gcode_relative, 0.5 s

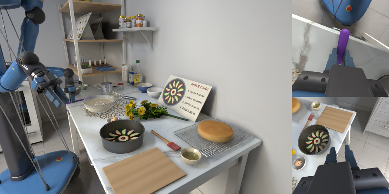R 481 -409 252, 65 -31 -70, -43 -90 0, 25. L 236 222 14, -1 0 -100, -66 75 0, 20. Base. Camera 816 -1052 502, 0 94 -34, 100 0 0

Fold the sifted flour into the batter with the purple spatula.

T2 G91 G1 X11.4 Y-12.1 Z62.0 A-3.8 B-1.0 C3.5 S0.0
